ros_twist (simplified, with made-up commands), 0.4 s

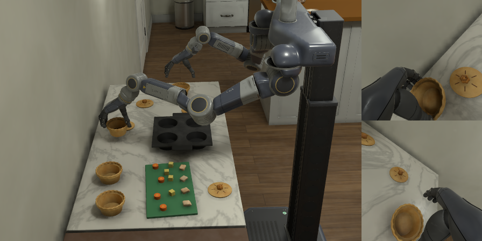R 452 -391 102, 0 0 -100, 99 -13 0, 96, tips 15 -19 119, 21 113 120, 4 114 122, -13 114 118, -28 111 97. L 716 16 75, 0 0 -100, -97 23 0, 89, tips 15 9 124, 21 -96 125, 4 -95 125, -12 -90 122, -27 -92 108. Base. Camera 408 1669 1021, 2 -87 -49, -100 -1 -3

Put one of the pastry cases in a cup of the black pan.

right_twist: {linear: {x: 0.000, y: 0.000, z: 0.000}, angular: {x: 0.00, y: 0.00, z: 0.00}}
right_gripper: {position: 0.096}
right_thumb: {thumb_x: 0.000, thumb_y: 0.000, thumb_z: 0.000}
right_index: {index_x: 0.000, index_y: 0.000, index_z: 0.000}
right_middle: {middle_x: 0.000, middle_y: 0.000, middle_z: 0.000}
right_ring: {ring_x: 0.000, ring_y: 0.000, ring_z: 0.000}
right_little: {little_x: 0.000, little_y: 0.000, little_z: 0.000}
left_twist: {linear: {x: -0.199, y: -0.060, z: 0.066}, angular: {x: 0.01, y: 0.00, z: -0.29}}
left_gripper: {position: 0.072}
left_thumb: {thumb_x: 0.000, thumb_y: 0.000, thumb_z: 0.000}
left_index: {index_x: 0.000, index_y: 0.000, index_z: 0.000}
left_middle: {middle_x: 0.000, middle_y: 0.000, middle_z: 0.000}
left_ring: {ring_x: 0.000, ring_y: 0.000, ring_z: 0.000}
left_little: {little_x: 0.000, little_y: 0.000, little_z: 0.000}
cmd_vel: {linear: {x: 0.000, y: 0.000}, angular: {z: 0.000}}
